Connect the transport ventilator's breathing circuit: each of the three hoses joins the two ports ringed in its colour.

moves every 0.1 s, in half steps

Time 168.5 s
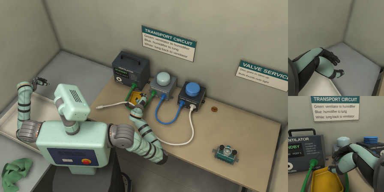C553 R482862522466555576579472555024t513521605i520557605m505558605e514859413 L335829530563566541565483426023t513479604i520443606m505443605e309857452

R454496503503462495500e540464514
R454496503499462495500e541460524
R454496503497462494500e542458531
R455496506494464494500e541454540
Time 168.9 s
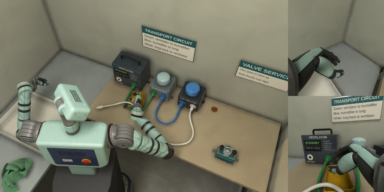C553 R471862523449558563559469575024t513521605i520557605m505558605e522851417 L335829530563566541565483426023t513479604i520443606m505443605e309857452

R455494506491464495500
R455494506491464492500
R455496506489464491500
R456494504489464491500
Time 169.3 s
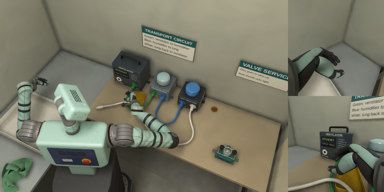C553 R461862524439564546538472588024t513521605i520557605m505558605e529840429 L335829530563566541565483426023t513479604i520443606m505443605e309857452

R458494505491464492500
R457494507492464490500
R455494506490464489500
R455494506490464489500
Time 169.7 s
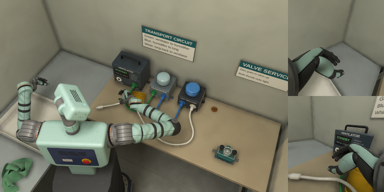C553 R451862524434572524510477597024t513521605i520557605m505558605e532828442 L335829530563566541565483426023t513479604i520443606m505443605e309857452

R455494506492464490500
R455496506492464490500
R453500505493464489500
R454508503493464489500e465418584
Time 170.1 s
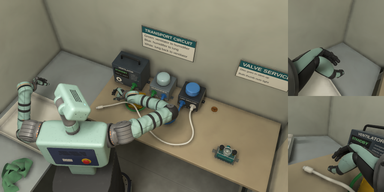C553 R441863525437577501482484597024t513521605i520557605m505558605e529814458 L335829530563566541565483426023t513479604i520443606m505443605e309857452

R454516503493464489500
R453532505492468486500
R450546503493472484500
R458550501497482489500
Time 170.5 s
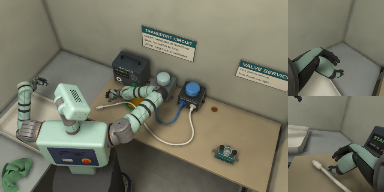C553 R429872526447583481456492589024t513521605i520557605m505558605e515797478 L334829530563566541565483426023t513479604i520443606m505443605e309857452

R466544499499492495500
R481526496
R496508495501500498500
hold
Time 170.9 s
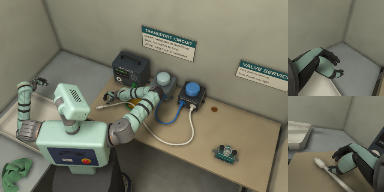C553 R425877526449584480454493589024t513521605i520557605m505558605e510801481 L334829530563566541565483426023t513479604i520443606m505443605e309857452

R502496497
R498500496499498502500t500499500i500502500m500501500
R490514494497490505500
R486528492496482507500
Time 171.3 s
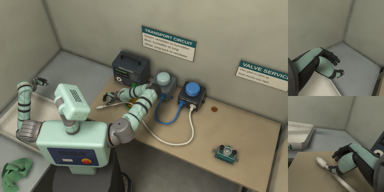C553 R424880525448582476450493586026t512520605i520559605m505558605e506798484 L335829530563566541565483426023t513479604i520443606m505443605e309857452

R487532495496478507500m500501500
R488534493495478509500
R488530488497486505500
R490522489499496502500
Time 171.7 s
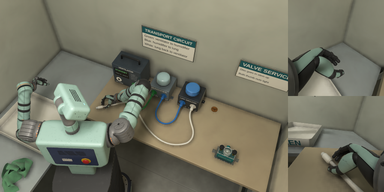C553 R421887523448579467439493579026t512520604i520559605m505559605e492797491 L334829530563566541565483426023t513479604i520443606m505443605e309857452

R495510493
R500502496
hold
Rt500503500i500498500m500497500
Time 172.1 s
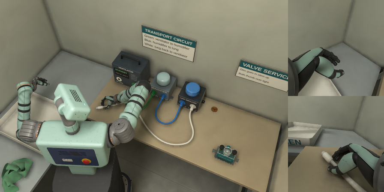C553 R421888523447578467439493579026t512520604i520559605m506559605e492799491 L334829530563566541565483426023t513479604i520443606m505443605e309857452

Rt500505500i500496500m500495500
R501498498t500505500i500496500
Rt500505500i500495500m500495500
Rt500504500i500495500m499495500
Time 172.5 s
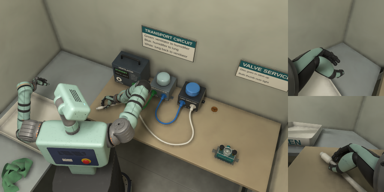C553 R421888523447578467439493579017t513525605i520555605m506555605e492799491 L334829530563566541565483426023t513479604i520443606m505443605e309857452

Rt500505500i500495500m499495500
Rt500505500i500501500m499495500
Rt500505500i500502500m500494500
Rt500506500m500494500
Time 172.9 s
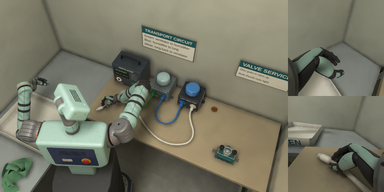C553 R421888523447578467439493579011t512529605i520555606m506551606e492799491 L334829530563566541565483426023t513479604i520443606m505443605e309857452

Rt500506500m500494500
Rt500507499m500493499
Rt500506498i499497499m499496498
Rt501512496i499494499m499492497
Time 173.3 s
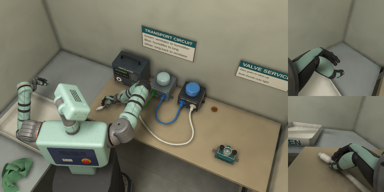C553 R421888523447578467440493579010t512530606i520554605m506551607e492799491 L334829530563566541565483426023t513479604i520443606m505443605e309857452

Rt501517494i499492498m499490495
Rt501513496i499495499m499492497
Rt501511497i500498500
hold
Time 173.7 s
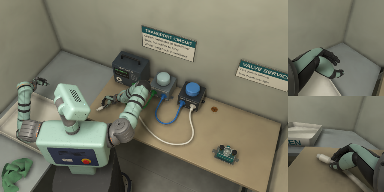C553 R421888523447578467440493579008t512530605i520551605m506551606e492799491 L334829530563566541565483426023t513479604i520443606m505443605e309857452

hold
hold
hold
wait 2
R500480496
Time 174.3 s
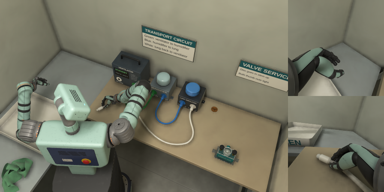C553 R421888523447578467440493579008t512531606i520551605m506551607e492799491 L334829530563566541565483426023t513479604i520443606m505443605e309857452

R502456497e499462502
R501440498499504509500t501512496i500498499
R502436497499508518500
R503446495499514525500t501510497
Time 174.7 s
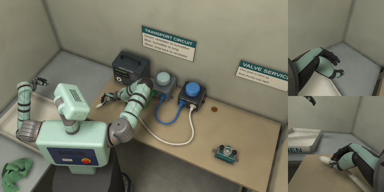C553 R421878523443576468442490581007t512531605i520550605m505551607e496792489 L334829530563566541565483426023t513479604i520443606m505443605e309857452

R505460496501518531500t502511496
R506468497501520531500t502513496i499499500m500491497
R504472498499520530500t502514495i499498499
R502474497501522531500t502516494m499490496
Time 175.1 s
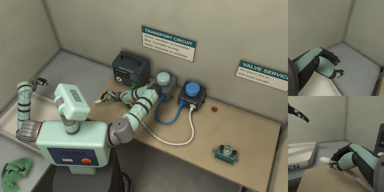C553 R421869523423560479459478589007t512531605i519549604m506551607e508799482 L335829530563566541565483426023t513479604i520443606m505443605e309857452

R500472496501522531500t502517494i500497499m499489496e532544473
R502472497501520531500e522536478
R501472498502520529500t502518494e517538480
R499472497503522530500e514540480
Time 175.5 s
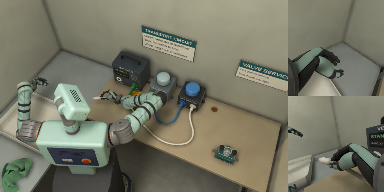C553 R421863523410543491477471593006t512531605i520547604m506551606e515808477 L334829530563566541565483426023t513479604i520443606m505443605e309857452

R499472497503522530500
R498470499503522530500m499489495
R496466500502522529500t502516495m499489496
R495462501497526524500t502514495i499500500m499490496
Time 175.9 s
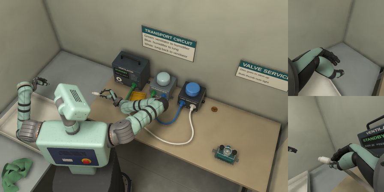C553 R420855524402520510503467594005t512531605i520547604m505551607e516816473 L334829530563566541565483426023t513479604i520443606m505443605e309857452

R495456501492530518500t502513495
R494454503486530512500t502510497i500502501m500492497
R491454504483530509500
R490456506482530508500t502512496i500501500m500491497
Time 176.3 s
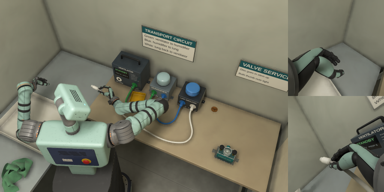C553 R419845526406512531528478593006t512531606i519547604m506551607e516817472 L334829530563566541565483426023t513479604i520443606m505443605e309857452

R490458508481530509500t501511497m499492497
R488458509481528509500e472484528
R487460511481528509500i500501501e467482532
R487462511481528509500m500492497
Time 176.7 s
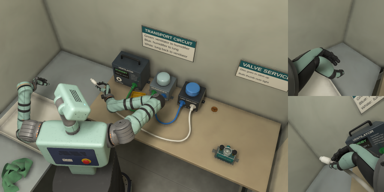C553 R417838529413511547547492588006t512531606i519548604m505551607e511814478 L334829530563566541565483426023t513479604i520443606m505443605e309857452

R487462511482528510500
R486462515482528510500
R485464517481528509500
R484460519482524508500
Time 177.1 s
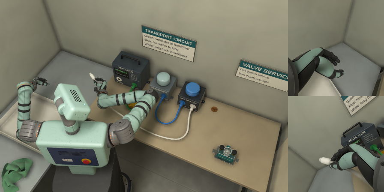C553 R414830534425514565566511574006t512531606i519547604m506551607e501811485 L334829530563566541565483426023t513479604i520443606m505443605e309857452

R485460521485516505500
R499490518490510501500
R515522514493510500500
R524538514488518500500
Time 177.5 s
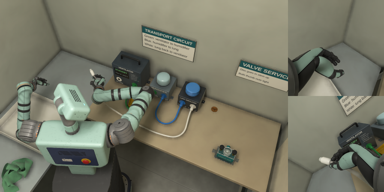C553 R413827538431519570573518566006t512531606i519547604m506551607e497809487 L334829530563566541565483426023t513479604i520443606m505443605e309857452

R526544515483526502500e483508506
R523544516480528502500t501512496m499491497
R521542515478528501500t502513496i501500500e477520503
R521542515479528500500t502515495m499490496e477534500
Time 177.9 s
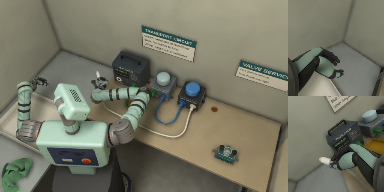C553 R419839543447529580584528546006t512531606i519547604m505551607e493812488 L334829530563566541565483426023t513479604i520443606m505443605e309857452

R521542515479528500500t501511497i500501501m500492497e475538499
R523540516478528501500e476536497
R523538516478530501500e474534496
R521540515479530500500i500501500m499491497e471534494
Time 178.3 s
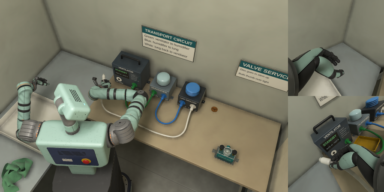C553 R424849547465543583592534521006t512531606i519547605m506551607e487820488 L334829530563566541565483426023t513479604i520443606m505443605e309857452

R521542515479528500500t501512497e471534494
R523540516480528502500t501513496e471532494
R523542516480528502500e466530494
R520540517479528500500t502512496e461526496
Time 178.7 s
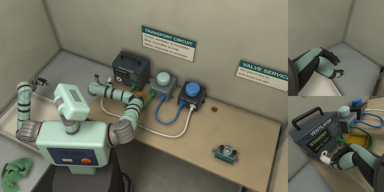C553 R429860551483556581593536494006t512531606i519547604m505551607e480827487 L334829530563566541565483426023t513479604i520443606m505443605e309857452

R522542518479528500500e456528493
R522548522483524502500t502514496i500499500m500490496e454536487
R524554526486520501500t502516495m500489496e453540482
R522550522493512500500t502517494i500498499m500489495e462534482
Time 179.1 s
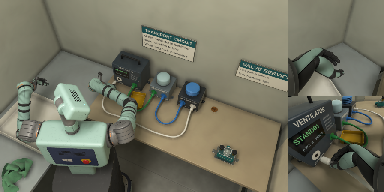C553 R434870556496566575590534474006t512531606i519547604m505551607e470834484 L334829530563566541565483426023t513479604i520443606m505443605e309857452

R515540518t502518494i500498499m499488495
R508520510t502520493i500497499
R503502502m499487495
R503496499500500500500t502517494i499498499m500488495
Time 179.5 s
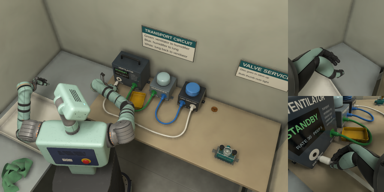C553 R436878559499568573589534470005t511531606i520546604m505551607e466838482 L334829530563566541565483426023t513479604i520443606m505443605e309857452

Rt502513496i500501500m500490496
Rt502512496m500491496
R502496497
hold
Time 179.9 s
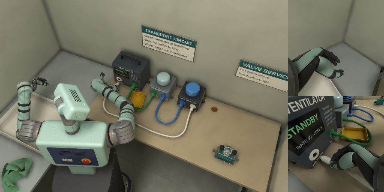C553 R436878559499568573589534470005t512531606i520547604m506551607e466837483 L334829530563566541565483426023t513479604i520443606m505443605e309857452

hold
Rm499491497
R501498498505498499500
R500498500516496493500
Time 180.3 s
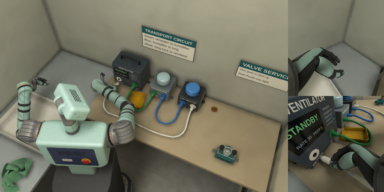C553 R436878559499567574590534471005t512531606i520547604m506551607e467838482 L334829530563566541565483426023t513479604i520443606m505443605e309857452

R502498501522496490500
R502498501525496489500
R502500501525496489500
R502500501525496489500
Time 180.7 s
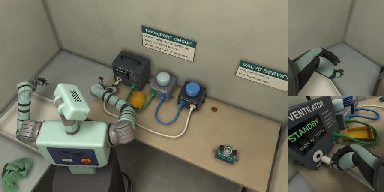C553 R436878560502553585593530479006t512531606i520547604m506551607e467841480 L334829530563566541565483426023t513479604i520443606m505443605e309857452

R500500500519498491500
R501498498
hold
hold
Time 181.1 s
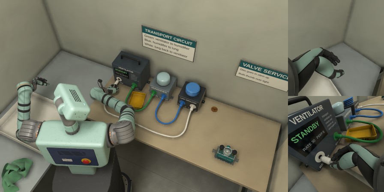C553 R436878561503545589594528483006t512531606i520547604m506551607e466843479 L334829530563566541565483426023t513479604i520443606m505443605e309857452

hold
hold
hold
R504496498
hold
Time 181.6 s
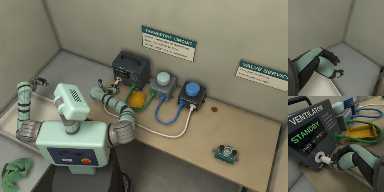C553 R437878561503546589594528483006t512531606i520547604m506551607e467843479 L334829530563566541565483426023t513479604i520443606m505443605e309857452

hold
hold
R503498499504502498500
R503498502506504497500
R504498505
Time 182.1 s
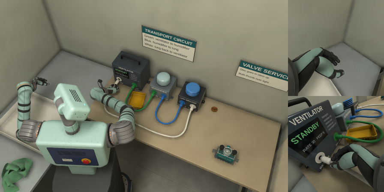C553 R437878561505543590595527482006t512531606i520547604m506551607e466843479 L334829530563566541565483426023t513479604i520443606m505443605e309857452

R507498509
R508498510
R508496507
R505496503
